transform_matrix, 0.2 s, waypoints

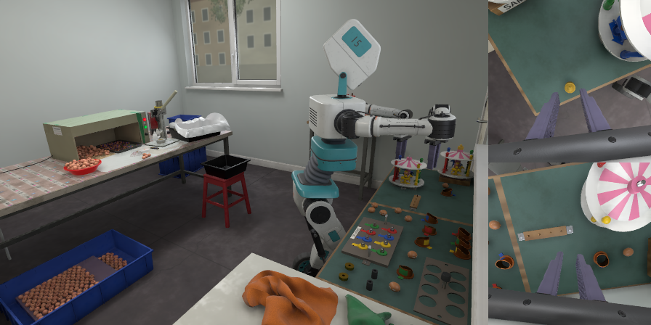R 472 -145 932, 1 0 -100, 79 61 1, 26. L 514 231 847, 0 0 -100, -79 -61 0, 40. Base. Camera -392 -1486 1448, -2 95 -33, 100 0 -4
right matrix: -0.608 0.794 0.008 0.472 0.794 0.608 0.003 -0.145 -0.003 0.008 -1.000 0.932; gripper: 0.026
left matrix: 0.609 -0.793 -0.001 0.514 -0.793 -0.609 0.000 0.231 0.000 0.001 -1.000 0.847; gripper: 0.040
base: 0.000 0.000 0.000

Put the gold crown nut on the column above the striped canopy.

right matrix: -0.610 0.793 0.002 0.454 0.793 0.610 0.003 -0.197 0.001 0.003 -1.000 0.921
left matrix: 0.607 -0.795 0.003 0.514 -0.795 -0.607 -0.001 0.231 0.003 -0.001 -1.000 0.847
